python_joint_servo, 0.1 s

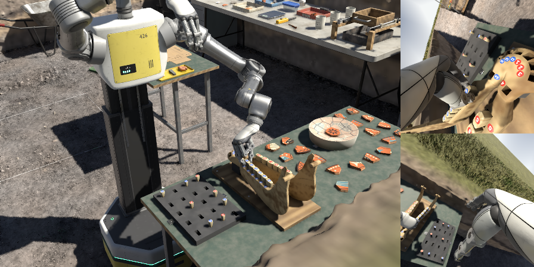R joints 117 38 -62 89 -96 101 -105, 529 56 604, 0 0 -100, 100 0 0, 104, tips 9 -10 133, 25 112 135, 7 113 135, -11 113 131. L joints 23 51 -32 111 71 -56 -60, 608 235 99, 42 -3 -90, 2 100 -2, 4, tips 16 -36 134, 17 -63 135, 7 -48 68, -11 -47 60. Torso joints 811. Base. Camera 1727 -537 1055, -76 39 -52, 48 88 -5
right.servo_j([2.042, 0.671, -1.086, 1.552, -1.669, 1.759, -1.833])
right.gripper.move(0.104)
right.move_thumb(0.009, -0.010, 0.133)
right.move_index(0.025, 0.112, 0.135)
right.move_middle(0.007, 0.113, 0.135)
right.move_ring(-0.011, 0.113, 0.131)
left.servo_j([0.406, 0.882, -0.559, 1.939, 1.243, -0.977, -1.039])
left.gripper.move(0.004)
left.move_thumb(0.016, -0.036, 0.134)
left.move_index(0.017, -0.063, 0.135)
left.move_middle(0.007, -0.048, 0.068)
left.move_ring(-0.011, -0.047, 0.060)
torso.move(0.811)
base.move(0.000, 0.000, 0.000)

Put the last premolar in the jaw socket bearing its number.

left.gripper.move(0.007)
left.move_thumb(0.016, -0.033, 0.134)
left.move_index(0.017, -0.066, 0.135)
